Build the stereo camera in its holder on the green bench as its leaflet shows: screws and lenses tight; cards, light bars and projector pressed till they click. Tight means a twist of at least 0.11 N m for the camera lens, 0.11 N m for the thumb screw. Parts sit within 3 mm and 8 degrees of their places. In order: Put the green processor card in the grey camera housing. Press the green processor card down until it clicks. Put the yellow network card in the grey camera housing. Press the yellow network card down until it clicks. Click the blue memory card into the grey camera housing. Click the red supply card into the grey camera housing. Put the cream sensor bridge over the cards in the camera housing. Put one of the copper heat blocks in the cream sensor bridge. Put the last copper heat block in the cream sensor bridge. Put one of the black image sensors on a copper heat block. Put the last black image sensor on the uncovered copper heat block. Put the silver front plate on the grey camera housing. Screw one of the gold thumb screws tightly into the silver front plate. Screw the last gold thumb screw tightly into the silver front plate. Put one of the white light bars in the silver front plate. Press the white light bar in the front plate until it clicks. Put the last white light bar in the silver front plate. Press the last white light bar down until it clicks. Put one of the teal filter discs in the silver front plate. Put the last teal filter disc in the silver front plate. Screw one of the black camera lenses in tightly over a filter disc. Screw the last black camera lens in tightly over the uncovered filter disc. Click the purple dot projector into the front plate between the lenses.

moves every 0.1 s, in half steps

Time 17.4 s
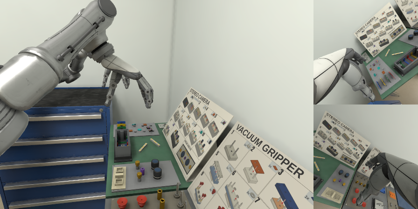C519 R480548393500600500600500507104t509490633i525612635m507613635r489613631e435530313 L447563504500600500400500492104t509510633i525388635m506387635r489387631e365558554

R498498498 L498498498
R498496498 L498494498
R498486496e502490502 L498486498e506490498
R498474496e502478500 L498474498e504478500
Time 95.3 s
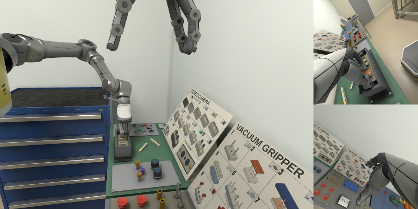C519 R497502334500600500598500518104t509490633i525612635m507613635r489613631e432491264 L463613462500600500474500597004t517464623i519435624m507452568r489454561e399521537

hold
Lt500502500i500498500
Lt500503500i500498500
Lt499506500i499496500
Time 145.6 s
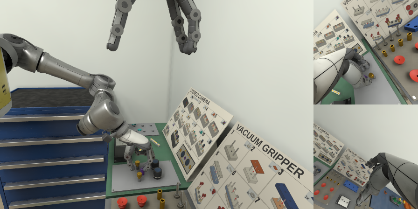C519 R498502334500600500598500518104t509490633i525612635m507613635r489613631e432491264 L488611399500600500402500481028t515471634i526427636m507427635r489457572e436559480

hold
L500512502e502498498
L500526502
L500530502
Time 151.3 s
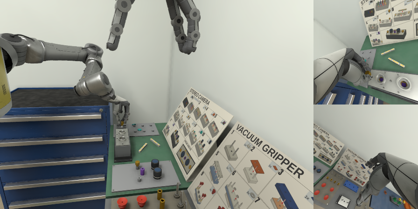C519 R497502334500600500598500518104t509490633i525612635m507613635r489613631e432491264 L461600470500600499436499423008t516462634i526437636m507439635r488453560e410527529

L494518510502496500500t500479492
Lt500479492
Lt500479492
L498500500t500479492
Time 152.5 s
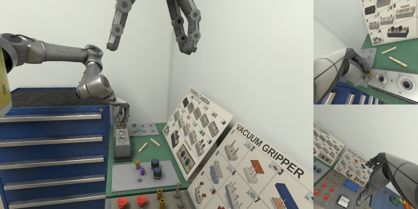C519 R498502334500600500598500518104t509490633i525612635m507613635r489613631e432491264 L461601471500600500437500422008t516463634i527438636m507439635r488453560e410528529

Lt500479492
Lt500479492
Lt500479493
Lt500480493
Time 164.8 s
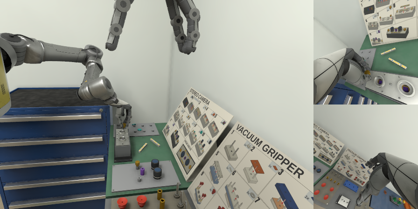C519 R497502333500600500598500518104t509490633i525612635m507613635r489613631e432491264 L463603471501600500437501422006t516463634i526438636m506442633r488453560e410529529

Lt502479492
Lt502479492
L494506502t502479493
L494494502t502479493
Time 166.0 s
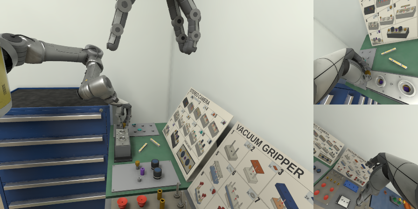C519 R498502334500600500598500518104t509490633i525612635m507613635r489613631e432491264 L463602471500600500437500422008t516463635i527437636m507440634r488453560e410528529

hold
L494498498
L490498496
L488498494
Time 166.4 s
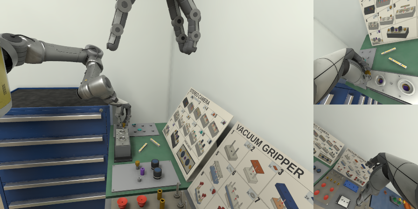C519 R497502334500600500598500518104t509490633i525612635m507613635r489613631e432491264 L462602471500600500437500422008t516463635i527437636m507440634r488453560e410529529

L488500494
L490500498
hold
L498498500
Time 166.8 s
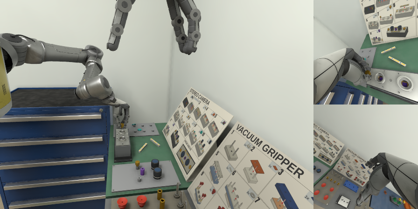C519 R497502334500600500598500518104t509490633i525612635m507613635r489613631e432491264 L461602470500600500437500422008t516463635i527437636m507440634r488453560e410529529

hold
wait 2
L498488488
L499478474
L505482460e535498473
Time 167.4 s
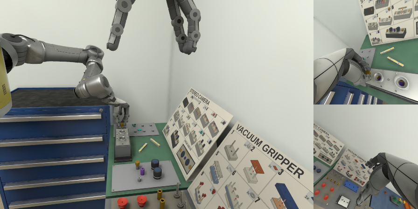C519 R497502334500600500598500518104t509490633i525612635m507613635r489613631e432491264 L461601468500600500437500422008t516463635i527437636m507440634r488453560e412529528

L508492450e545508460
L508500446e545514458
L506504452e539514461
L505510472
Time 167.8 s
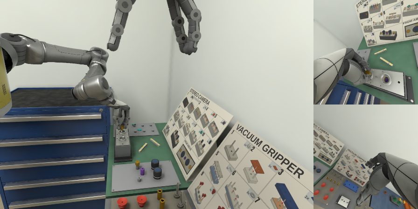C519 R498502334500600500598500518104t509490633i525612635m507613635r489613631e432491264 L463600457500600500437500422008t516463635i527437636m507440634r488453560e421531520

L500516492
L496512504
L496504508
L496498508
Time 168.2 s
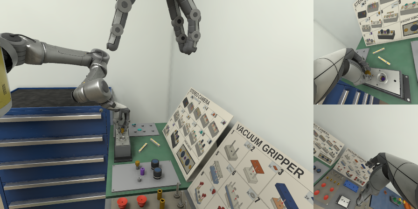C519 R497502334500600500598500518104t509490633i525612635m507613635r489613631e432491264 L463602456500600500437500422008t516463635i527437636m507440634r488453560e421533519

L496498508
L496498508
L496500508t504485495m499507497
L496500508
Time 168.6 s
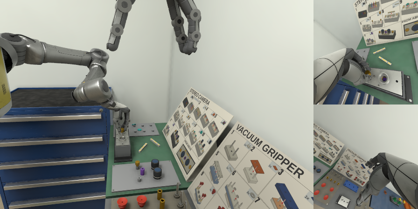C519 R498502334500600500598500518104t509490633i525612635m507613635r489613631e432491264 L463602457500600500437500422008t516463635i527437636m507440634r488453560e420532520

Lt504483494i497511496m499508496
Lt504481493m500509495
Lt504479492i496513495
Lm500510495
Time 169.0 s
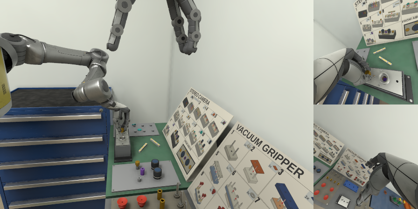C519 R498503334500600500598500518104t509490633i525612635m507613635r489613631e432491264 L463602457500600499437500422007t516462634i527437636m507441634r488453560e420532520

Li497513495
hold
hold
L498496498
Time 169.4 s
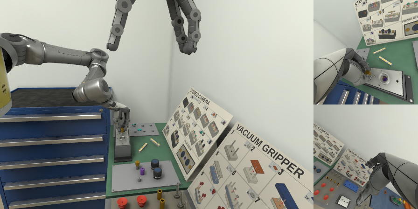C519 R498502334500600500598500518104t509490633i525612635m507613635r489613631e432491264 L463602457500600499437500422007t516462634i527438636m507441634r488453560e420532520

L500494494
L500488494
L498484498t504485496i497510497m499507496
L494484508t504486496
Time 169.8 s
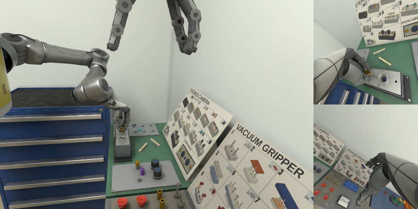C519 R498502334500600500598500518104t509490633i525612635m507613635r489613631e432491264 L463600456500600500437500422007t516463634i527437636m507441634r488453560e421532519

L493488520t505485495
L491494536t505485495
L490498546t505485495e467482533
L488500548t505485495
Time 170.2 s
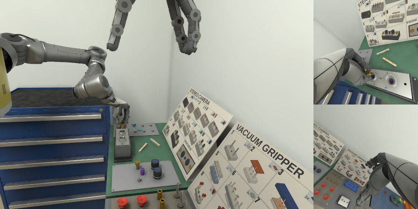C519 R498502334500600500598500518104t509490633i525612635m507613635r489613631e432491264 L462599462500600500437500422007t516463635i527437636m506441634r488453560e416529524

L490502544t505485495
L493506536t505485495
L497510526t505485495i497510496
L501510514t505485495
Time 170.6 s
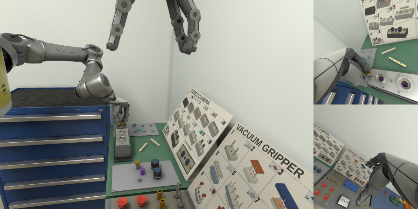C519 R497502334500600500598500518104t509490633i525612635m507613635r489613631e432491264 L461601471500600500437500422007t516463634i527438636m506441634r488453560e410528529

L500510504t505485495
L498506500t505485496
Lt505485496
Lt505485496
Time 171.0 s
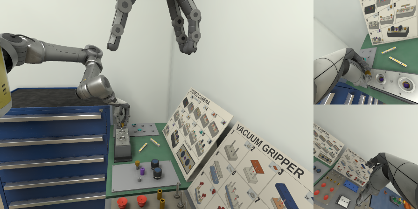C519 R498502334500600500598500518104t509490633i525612635m507613635r489613631e432491264 L461602471500600500437500422007t516463635i526438636m506441634r488453560e409529530

Lt505484495
Lt505484495
Lt505484495
Lt505484495
Lt505484495
Lt505485495
L500500496t505485495
L500502494t505485495
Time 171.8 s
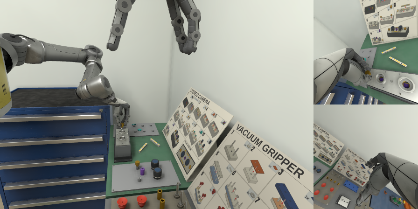C519 R498502334500600500598500518104t509490633i525612635m507613635r489613631e432491264 L461602471500600500437500422007t516463635i526437636m506441634r488453560e410529529

L500502494t505485495
L498504498t505485496
Lt505485496
L496502500t505485496
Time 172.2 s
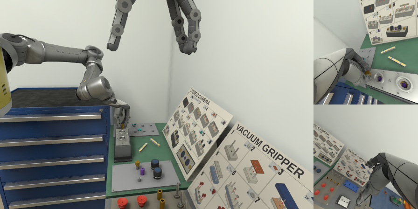C519 R498502334500600500598500518104t509490633i525612635m507613635r489613631e432491264 L461603470500600500437500422007t516463635i526438636m506442634r488453560e410530529

L498500500t505484495
Lt505484495
Lt505484495
Lt505484495
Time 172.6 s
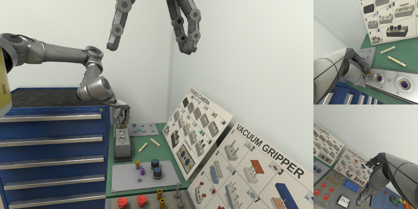C519 R498502334500600500598500518104t509490633i525612635m507613635r489613631e432491264 L461603470500600500437500422007t516463635i526438636m506441634r488453560e410530529

Lt505484495
Lt505484495
Lt505484495
L498500500t505484495
L498502500t505484495
Lt505484495
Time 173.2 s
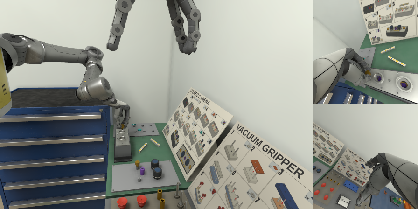C519 R498502334500600500598500518104t509490633i525612635m507613635r489613631e432491264 L462604470500600500437500422007t516463635i526438636m506442634r488453560e410530529

Lt505484495
Lt505484495
Lt505484495
Lt505484495
Lt505484495
Lt505484495
L496498502t505484495
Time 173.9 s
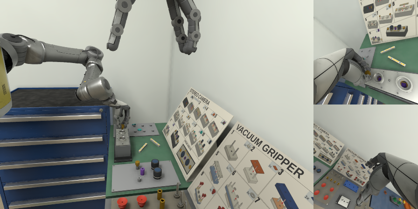C519 R498502334500600500598500518104t509490633i525612635m507613635r489613631e432491264 L462604470500600500437500422007t516463635i526438636m506442634r488453560e410530529

Lt505484495
L494500504t505484495
Lt505484495
L494500504t505484495
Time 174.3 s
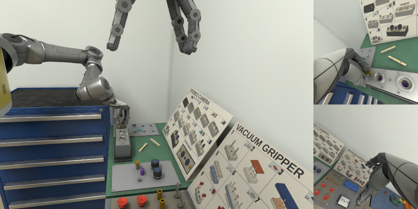C519 R498502334500600500598500518104t509490633i525612635m507613635r489613631e432491264 L461604471500600500437500422007t516463635i526438636m506441634r488453560e410530529

L494502504t505484495
Lt505484495
Lt505485495
Lt505484495m500507496
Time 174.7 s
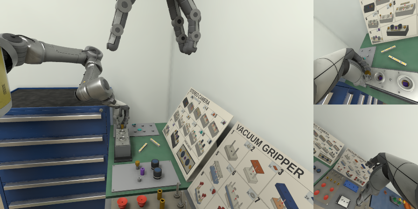C519 R498502334500600500598500518104t509490633i525612635m507613635r489613631e432491264 L461604471500600500437500422007t516463635i526437636m506441634r488453560e409530529

Lt506482494i497511496m500508496
Lt506481493i497512495m500509495
Lt506480493
Lt506480493
Lt506483495i497511497m499508496
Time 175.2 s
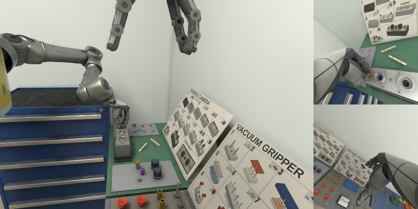C519 R498502334500600500598500518104t509490633i525612635m507613635r489613631e432491264 L461604471500600500437500422007t516463634i526437636m507441634r488453560e409530529

L498500502t505485495i497510497m499507496
L498502502t505485496
L498504500t506483495i498512496m500508496
L498504502t506481493m500509495
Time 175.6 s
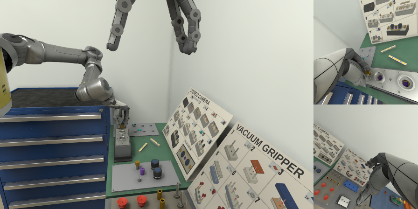C519 R498502334500600500598500518104t509490633i525612635m507613635r489613631e432491264 L461605471500600500437500422008t516463635i526437636m506442634r488453560e409531529

L498502502t506479493
L498504500t506478492i497512495
Lt506478492
Lt506478492
Lt506479493
Lt506479493
Lt506479493
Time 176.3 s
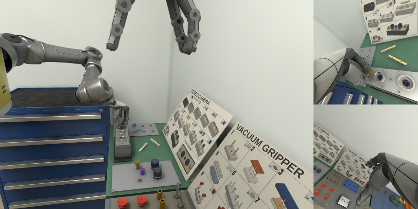C519 R497502334500600500598500518104t509490633i525612635m507613635r489613631e432491264 L461605471500600500437500422007t516463635i526438636m507442633r488453560e409531529

L498502500500504500500t507475491i496514495m499510494
L498502500500526500500t507471488i496516494m499512493e488484510
L498500502502554500500t507471488
L498500502500582500500t507471488m500512493
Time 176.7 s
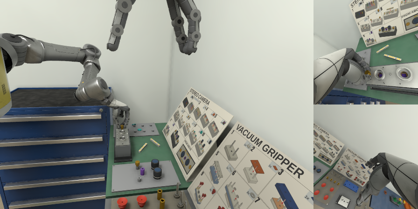C519 R498503334500600500598500518104t509490633i525612635m507613635r489613631e432491264 L461605471500600500419500442006t516462634i526437636m506442633r488453560e406528532

L500500502500602500500t507471488i497517493e424452549
L500500502500614500500
L500500500500616500500
L498500500498616500500e457440518
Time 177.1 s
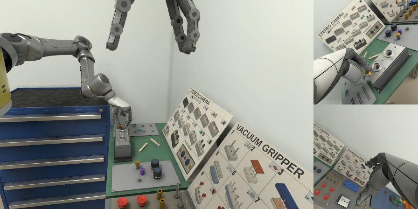C519 R497502334500600500598500518104t509490633i525612635m507613635r489613631e432491264 L461605471499600501400499509006t516463634i527438636m507442633r488453560e391518541

L498502500498614500500
L496502498498604500500
L496502496498594498500t507471488m498513493
L498502496498582498500t507471488
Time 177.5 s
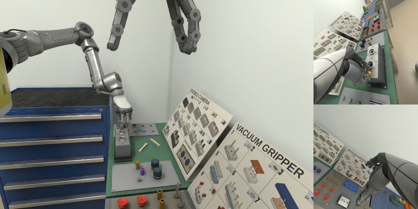C519 R498502334500600500598500518104t509490633i525612635m507613635r489613631e432491264 L461605471501600500441500580006t516463634i527438636m506443633r488453560e395500537

L500498498500570498500t507471488e599410416
L502498500500564500500t507471488e578458435
L498500500502562502500t507471488i495517493m501508495e556492456
L496500498502574502500t507471488m501506496e555508460
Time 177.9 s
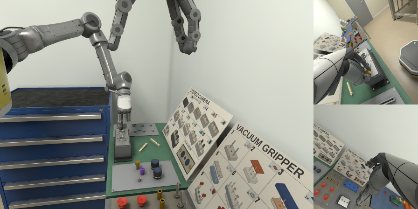C519 R498502334500600500598500518104t509490633i525612635m507613635r489613631e432491264 L462605471501600500478500597004t516462634i527438636m505447631r488453560e410489525

L496500498500596502500t507471488i495518493e561530460
L496500498500610502500t507471488i495519492e559548464
L496500498502614502500t507471488e555560466
L494500498502616502500t507472488i495520492e551568466
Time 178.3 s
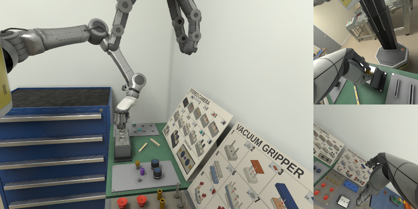C519 R498503334500600500598500518104t509490633i525612635m507613635r489613631e431491264 L462605470501600499559500581004t517461634i527437636m506446632r488453560e421496518

L494500500502614500500t507472488e553560458
L494502502502614500500t507472488e552542448
L494502502502614500500t507472488
L494500502502614500500t507472488i494520491
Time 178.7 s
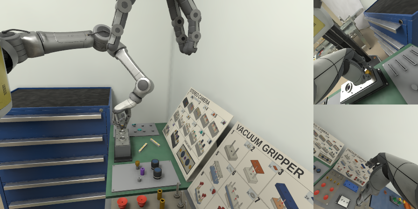C519 R498503334500600500598500518104t509490633i525612635m507613635r489613631e431491264 L461605470501600499598499521004t517461634i528437636m506446631r488453560e430503508

L494500504502614500500t507472488m500506497
L494500504502614500500t507472488
L496500506502614500500t507472488
L496500506502612500500t508472488e520464449
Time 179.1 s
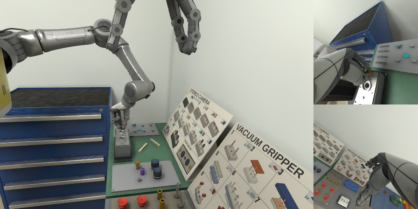C519 R497502333500600500598500518104t509490633i525612635m507613635r489613631e432491264 L461605470500600499574499432004t517462634i528437636m506446631r488453560e437498497

L498500506502612500500t508472488i494520491
L498500506502600500500t508472488
L500500506502580500500t508472488
L500500504500550500500t508471488i492520492m499505498
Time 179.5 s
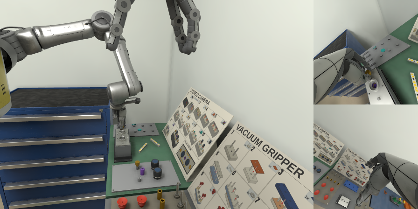C519 R497502334500600500598500518104t509490633i525612635m507613635r489613631e432491264 L460605470500600500516500401004t516462634i529438636m507446631r488453560e438490491

L500500504500520500500t508471488
Lt508471488i494521491
Lt508471488i499519493
Lt508471488i500520492m501503498
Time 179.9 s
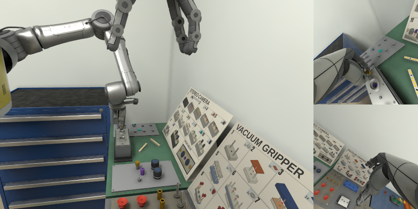C519 R498503334500600500598500518104t509490633i525612635m507613635r489613631e432491264 L461605470500600500511500401004t517462634i524436637m505447632r488453560e438489491

Lt507474489m500503498
Lt503488496i498509497m500502499
Lt500501500i498499500m500501500
Li499498500m499500500
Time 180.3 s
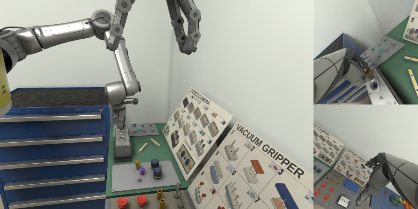C519 R497502334500600500598500518104t509490633i525612635m507613635r489613631e432491264 L460605471500600500511500401006t516464634i525435636m506446632r488453560e438489491

Li499498500m500499500
Lt500500499
Lt500501500i498498500m500497500
Lt499505500i499495500m500491501r500501502
